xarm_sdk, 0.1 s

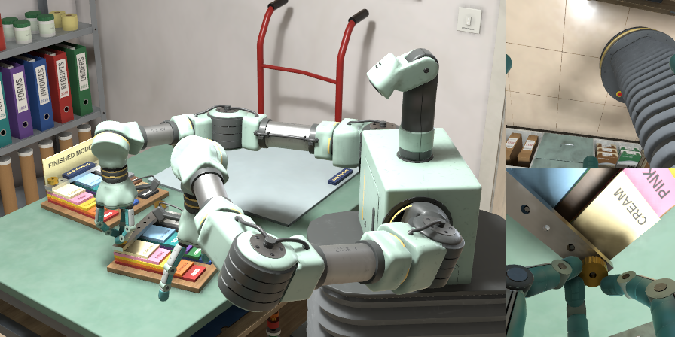R 638 -232 925, 1 0 -100, 17 98 0, 19, tips 0 -17 146, 1 19 141, -13 -9 139. L 428 150 1049, 0 0 -100, 0 -100 0, 142, tips 0 82 147, 71 -41 147, -71 -41 147. Base. Camera 369 1353 1840, -2 -90 -43, -100 3 -1
right.set_servo_cartesian([637.6, -231.7, 924.9, 179.7, 0.2, 170.0])
right.set_gripper_position(113)
right.move_thumb(0.0, -17.3, 145.7)
right.move_index(0.8, 19.1, 140.8)
right.move_middle(-12.8, -9.5, 139.4)
left.set_servo_cartesian([428.4, 149.9, 1049.2, -179.9, 0.1, 0.0])
left.set_gripper_position(850)
left.move_thumb(0.0, 82.0, 146.6)
left.move_index(71.1, -41.0, 146.5)
left.move_middle(-71.1, -41.0, 146.5)
base.move(0.0, 0.0, 0.0)

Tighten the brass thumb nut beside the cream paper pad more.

right.set_servo_cartesian([636.8, -230.9, 925.3, 179.7, 0.2, 170.0])
right.set_gripper_position(22)
right.move_thumb(0.0, -3.3, 138.9)
right.move_index(0.0, 0.3, 136.1)
right.move_middle(1.7, -0.5, 136.1)
left.set_servo_cartesian([428.3, 150.1, 1049.2, -180.0, 0.1, 0.0])
base.move(-0.1, 0.1, 0.0)
